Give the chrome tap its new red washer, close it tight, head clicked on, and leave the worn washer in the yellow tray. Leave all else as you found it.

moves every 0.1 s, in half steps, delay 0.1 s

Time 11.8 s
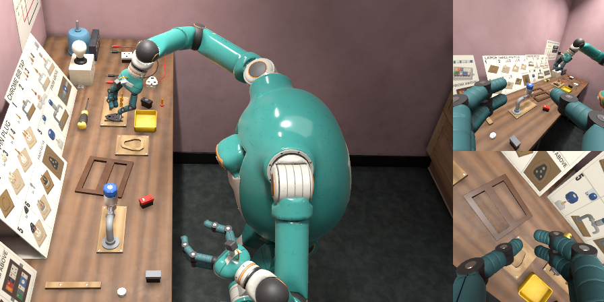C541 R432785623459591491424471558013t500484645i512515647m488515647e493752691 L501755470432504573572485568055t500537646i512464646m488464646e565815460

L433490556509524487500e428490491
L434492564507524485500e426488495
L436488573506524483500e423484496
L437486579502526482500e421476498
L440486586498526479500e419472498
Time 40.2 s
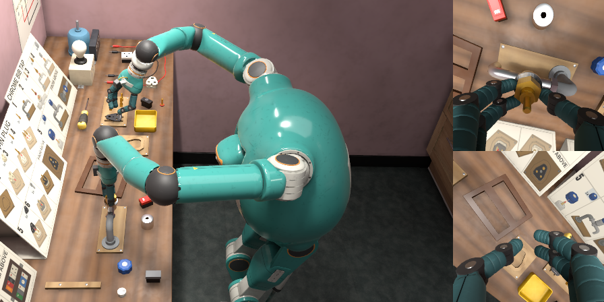C541 R432785623458590491424471558013t500484645i512515647m488515647e493752691 L437812547500600500526500404025t500522645i512477646m488482646e482738489

L504496503500506500500t500506500i500495500m500491500
L502498500500534500500t500507500i500497500m500489500
L500498500498568500500t500504500m500489500
L500500500498592500500t500502501m500496501
L500500500500606500500i500499501m500500501
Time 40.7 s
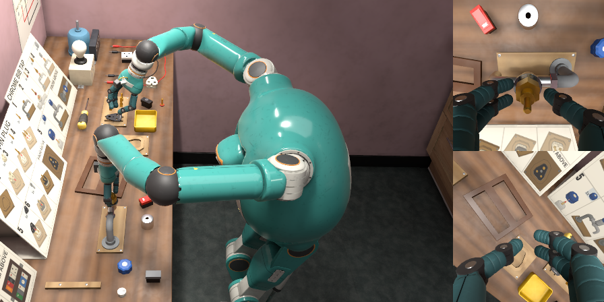C541 R432785623458590491424471558013t500484645i512515647m488515647e493752691 L437811548500600500483500401039t500528645i512473646m488471646e482739489

L500502500500612500500
L500500500500612500500
L500500500498612500500
L500500500498614502500
L500500500500612502500
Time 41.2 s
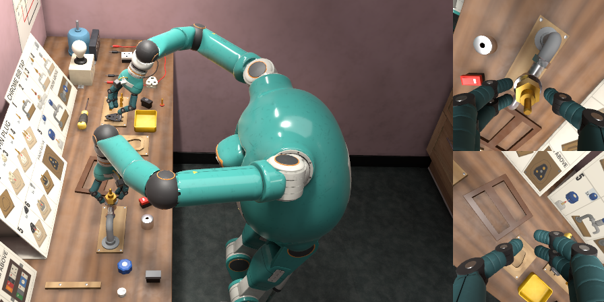C541 R432785623458590491424471558013t500484645i512515647m488515647e493752691 L437811548500600500406500466039t500529646i512472647m488472647e482741489

L500500498500612500500
L500500500498612500500
L500500500498612500500
L500500500500612500500e500498500
L500500500500610500500
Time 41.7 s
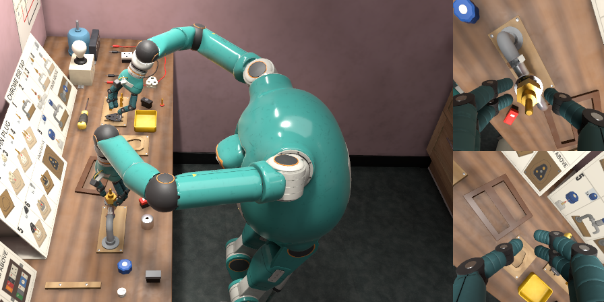C541 R432785623458590491424471558013t500484645i512515647m488515647e493752691 L437812547500600500423500564039t500529646i512472647m488472647e482743488

L500498500500614500500
L500500500500614500500
L500500500500612500500
L500500500498610500500
L500500500498612502500
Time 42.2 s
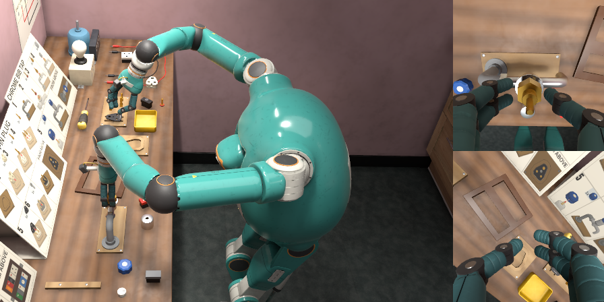C541 R432785623458590491424471558013t500484645i512515647m488515647e493752691 L437811547500600500517500599039t500529646i512472647m488472647e482744488

L500500500500614500500
L500500500500612500500
L500500500500610500500
L500500500500612500500
L500500500498610500500
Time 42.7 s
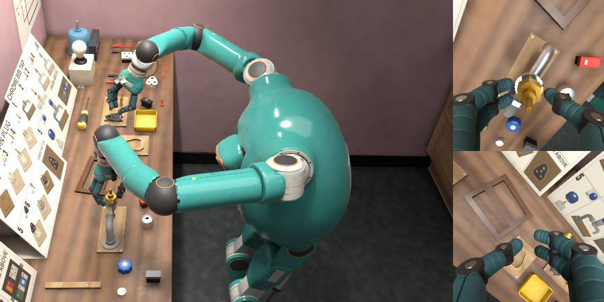C541 R432785623458590491424471558013t500484645i512515647m488515647e493752691 L437811547500600500594500535039t500529646i512472647m488472647e482746487

L500500500498602500500
L500500500500584500500
L500500500500550500500
hold
hold
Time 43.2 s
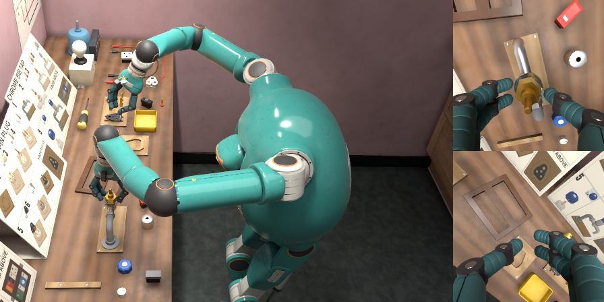C541 R432785623458590491424471558013t500484645i512515647m488515647e493752691 L437812547500600500597500474039t500529646i512472647m488472647e482747488

hold
Lt500491500i500509500m500509500
L500502500t500497499i500503499m500502499
Lt500491497i500508498m500507498
L500504500t500495500i500506500m500505500
Lt500497501i500504501m500504501
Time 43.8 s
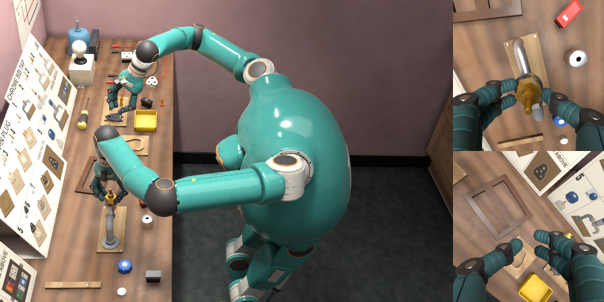C541 R432785623458590491424471558013t500484645i512515647m488515647e493752691 L437812547500600500597500475026t500522644i512479646m488479646e482747488

L498502500500494500500t500503501i500498501m500503501
L498502500500468500500m500505500e500494500
L500502500500438500500t500491497i500507498m500505498
L500498500502416500500t500483494i500514495m500510496
L500498500502402500500i500513496
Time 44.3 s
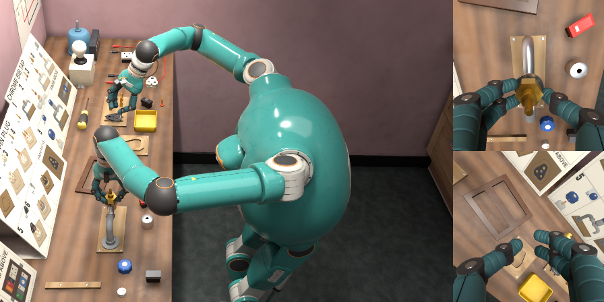C541 R432785623458590491424471558013t500484645i512515647m488515647e493752691 L437812547500600500599500515023t500523645i512481646m488483646e482746488

L498498502500396500500t500483494i500512496m500509496
L498498502500396500500t500481493i500513495m500510496
L498498502502396502500t500480492i500514495m500511496
L496498499502396502500
L496498499500394500500e500488502
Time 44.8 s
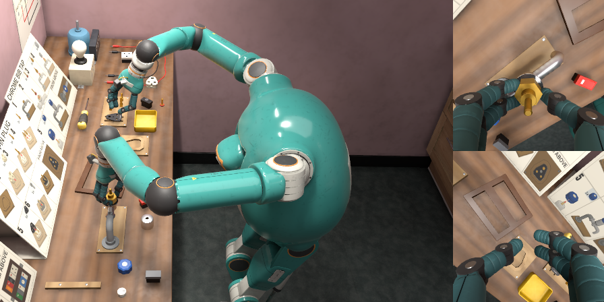C541 R432785623458590491424471558013t500484645i512515647m488515647e493752691 L438812548500600500544500590022t500522645i512482646m488484645e482746487

L496498499500394500500
L494498499500394500500
L495496497502396500500
L496498497502396502500
L496498497500396502500
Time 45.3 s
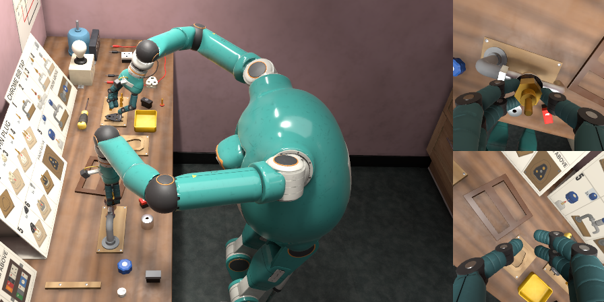C541 R432785623458590491424471558013t500484645i512515647m488515647e493752691 L438812548500600500450500587022t500522645i512481646m488484645e482744488

L497496495500396500500
L497496495500394500500
L497498495500394500500
L497498495500394500500e502488500
L499496494500396500500
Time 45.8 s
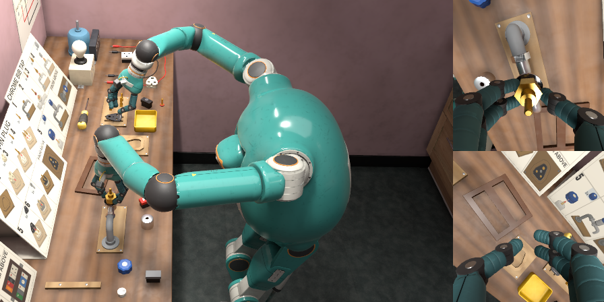C541 R432785623458590491424471558013t500484645i512515647m488515647e492752691 L437812548500600500400500508022t500522645i512481646m488484645e482743489

L499496494500396500500
L499496494500396500500
L501496494500396500500
L501496496500394500500
L503496496500394500500
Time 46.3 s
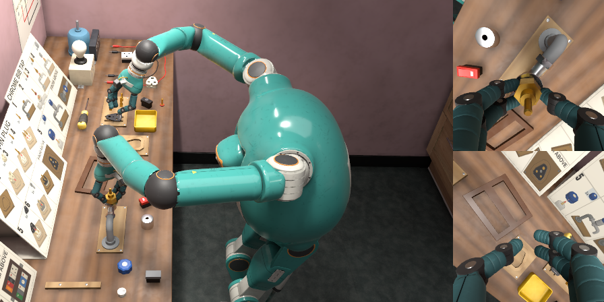C541 R432785623458590491424471558013t500484645i512515647m488515647e492752691 L437812548500600500438500422022t500521645i512481646m488484646e482741489

L503496496500396500500
L502496498500398500500e502486500
L502496498500408500500
L502496498502422500500
L502496500502454500500
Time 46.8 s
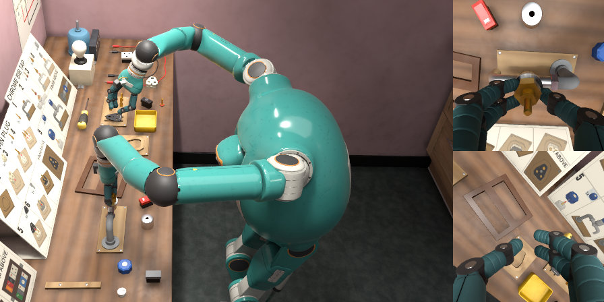C541 R432785623458590491424471558013t500484645i512515647m488515647e492752691 L437812547500600500521500402021t500521645i512481646m488484646e482739489

L502496500500484500500i500516494
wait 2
Lt500485495i500512496m500508497
L502494500t500495499i500504499m500503499
Lt500501500i500499500m500499500
L502494500t500502500i500498500m500498500
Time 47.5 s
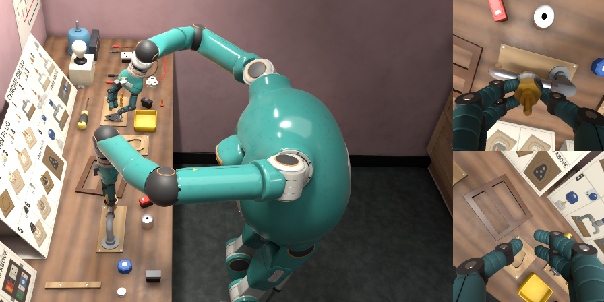C541 R432785623458590491424471558013t500484645i512515647m488515647e492752691 L437812547500600500527500404023t500522646i512480647m488483646e482739489

L502494500t500503500i500497500m500497500
L502496500500506500500t500504500i500496500m500496500
L500498500500534500500t500506500i500494500m500491500
L500500500498566500500t500504500
L500502500498592500500t500502500
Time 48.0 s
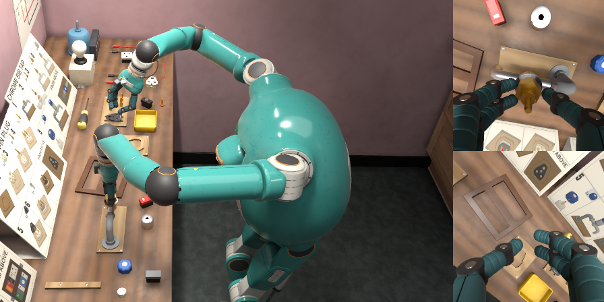C541 R432785623458590491424471558013t500484645i512515647m488515647e492752691 L437811547500600500510500401035t500528646i512475647m488476646e482739489

L500502500500606500500m500498501
L500500500500610500500
L500500498498612500500
L500500500498612500500
L500500500500612500500
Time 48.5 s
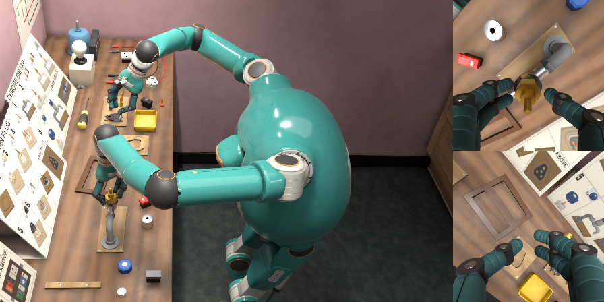C541 R432785623458590491424471558013t500484645i512515647m488515647e492752691 L437811547500600500422500437039t500529646i512473647m488472647e482741488

L500500500500612500500e502500500
L500500500500614500500
L500500500500614502500
L502504500498612500500
L500498500498610500500
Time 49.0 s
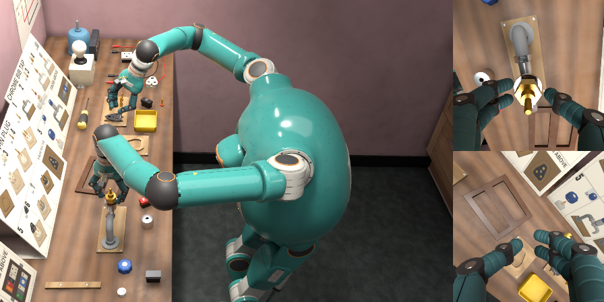C541 R432785623458590491424471558013t500484645i512515647m488515647e493752691 L437811547500600500407500536039t500529646i512473647m488472647e482743488

L498500500500612500500
L500500500500614500500
L500500500500612500500
L500500500500610500500
L500500500500612502500
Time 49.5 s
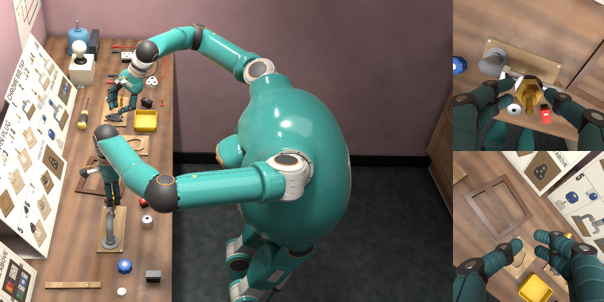C541 R432785623458590491424471558013t500484645i512515647m488515647e493752691 L437811547500600500484500599039t500529646i512473647m488472647e482745488

L500500500500614502500
L500500500498614500500
L500500500498612500500
L500500500500612500500
L500500498500612500500
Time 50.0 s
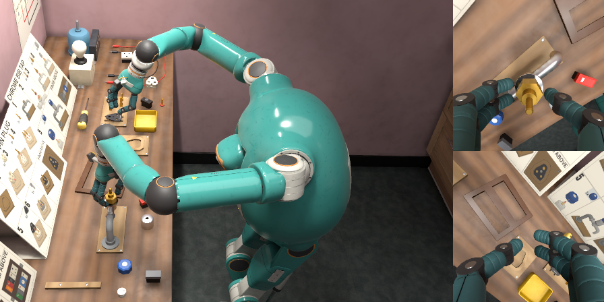C541 R432785623458590491424471558013t500484645i512515647m488515647e493752691 L437811548500600500578500563039t500529646i512473647m488472647e482746488

L500500500500610500500e500496500
L500500500498602500500
L500500500498584500500
L500500500500550500500
L500500500
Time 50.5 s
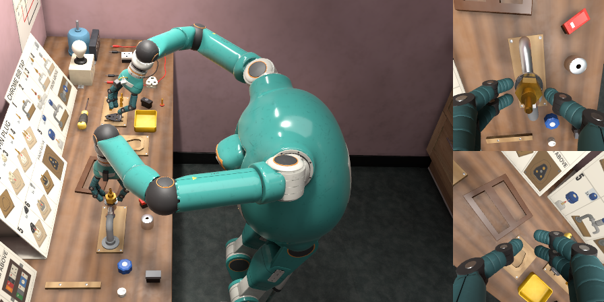C541 R432785623458590491424471558013t500484645i512515647m488515647e493752691 L437811547500600500598500479039t500529646i512473647m488472647e482746488

hold
hold
Lt500491500i500509500m500510500
L500502500t500497499i500502499m500503499
Lt500491498i500507499m500508498
L500502500t500499500i500505500m500506500
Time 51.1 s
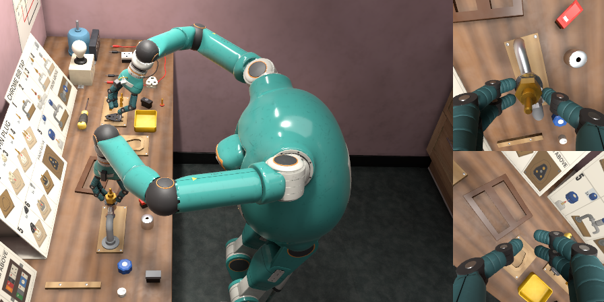C541 R432785623458590491424471558013t500484645i512515647m488515647e493752691 L437811547500600500597500476030t500525645i512477646m488478647e482746488

L500502500t500501500i500504500m500505500
L498502500500496500500i500504500m500504500
L498502500500468500500t500494499i500503499m500502499
L500502500500436500500t500486496i500507498m500508497
L500500500500414500500t500479492i500512495m500512495
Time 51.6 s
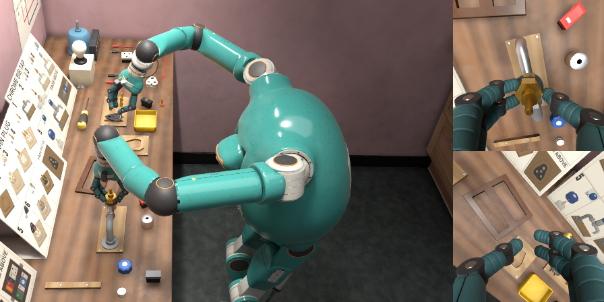C541 R432785623458590491424471558013t500484645i512515647m488515647e493752691 L437812547500600500600500492025t500524645i512481646m488483646e482746488

L500500502500402500500t500480492m500512495
L498500502502398500500t500480492i500514495m500512495
L498498502502396500500t500481493m500512496
L498498502500396500500
L496498501500396500500
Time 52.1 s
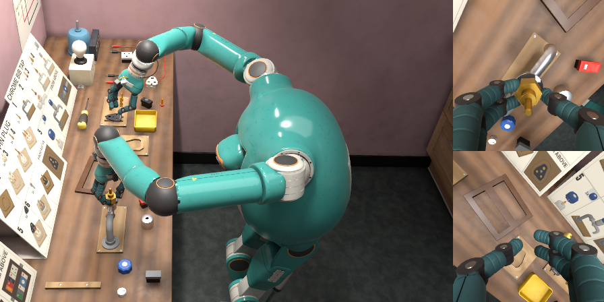C541 R432785623458590491424471558013t500484645i512515647m488515647e493752691 L438812547500600500567500574022t500522645i512482646m488484645e482746488

L496498499500396502500e500488500
L496498499502394502500
L496498499502396500500
L495498497500396500500
L495498497500396500500
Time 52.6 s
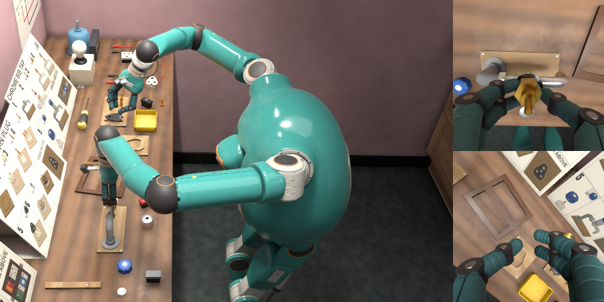C541 R432785623458590491424471558013t500484645i512515647m488515647e493752691 L438812548500600500477500597022t500522645i512482646m488484646e482744488

L496498497500394502500
L497498495500394500500
L497498495500394500500
L497498495500394500500
L499498496500396500500e502486500
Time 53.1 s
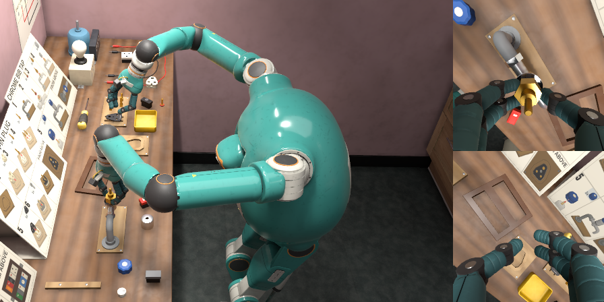C541 R432785623458590491424471558013t500484645i512515647m488515647e493752691 L437812548500600500406500535022t500522645i512481646m488484646e482744488

L499498494500396500500
L499498494500396500500
L501498494500394500500
L501498496500394500500
L501498496500396500500
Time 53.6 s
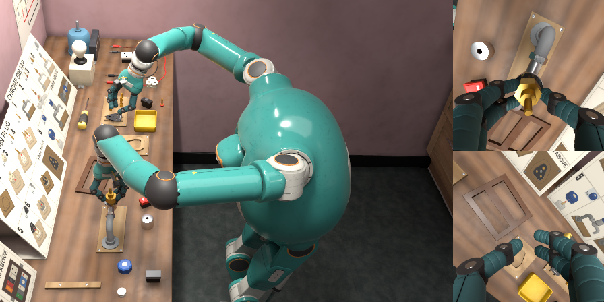C541 R432785623458590491424471558013t500484645i512515647m488515647e493752691 L437812548500600500418500443022t500522645i512481646m488484646e482741489

L503498496500396500500
L503498496500396500500
L502496498500398500500
L502496498500406500500
L502498498500422500500
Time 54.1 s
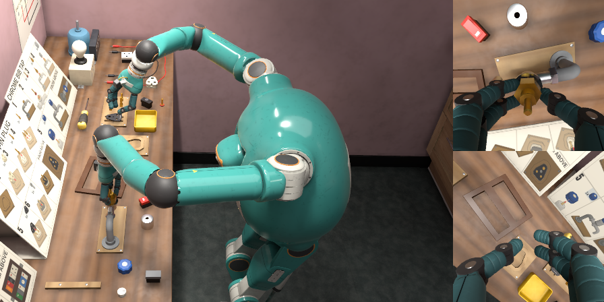C541 R432785623458590491424471558013t500484645i512515647m488515647e493752691 L437812547500600500500500400022t500521645i512481646m488484646e482740489

L502498500500454500500
L502496500500484500500
hold
hold
Lt500486495i500511496m500509497
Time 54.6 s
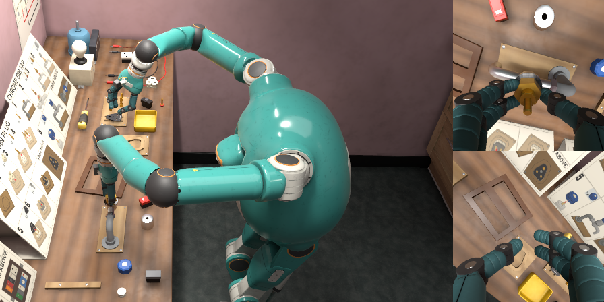C541 R432785623458590491424471558013t500484645i512515647m488515647e493752691 L437812547500600500528500404022t500521645i512481646m488484646e482739489

Lt500495499i500504499m500503499
L502494500t500501500i500499500m500499500
Lt500502500i500498500m500498500
L502494500t500503500i500497500m500497500
L502496500500506500500t500504500i500496500m500496500
L500500500500534500500t500506500i500494500m500491500
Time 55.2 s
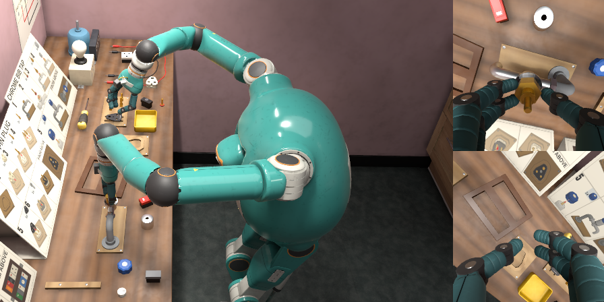C541 R432785623458590491424471558013t500484645i512515647m488515647e493752691 L437810547499600500526500404029t500525645i512478647m488480646e482739489

L500502500500568500500t500504500e500500500
L500502500498592500500t500501500m500495500
L500500500498604500500m500498500
L500502500500612500500
L498500500500612500500
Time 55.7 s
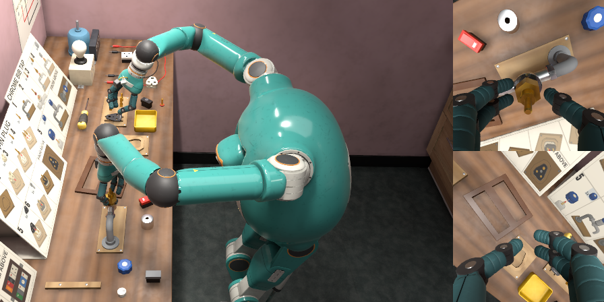C541 R432785623458590491424471558013t500484645i512515647m488515647e493752691 L437811548500600500446500416038t500528646i512473647m488473647e482740488

L500498500498612500500
L500500500498612500500
L500502500500612500500
L500500500500612500500
L500500500500612500500
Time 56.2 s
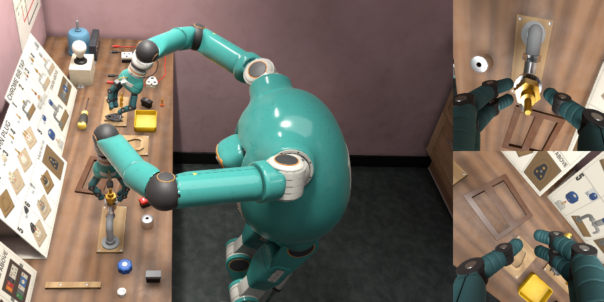C541 R432785623458590491424471558013t500484645i512515647m488515647e493752691 L437811547500600500400500505038t500528646i512473647m488473647e482743488

L500500500500612500500
L500500500498612502500
L500500500498614502500
L500500500500612500500
L500500500500612500500e500498498
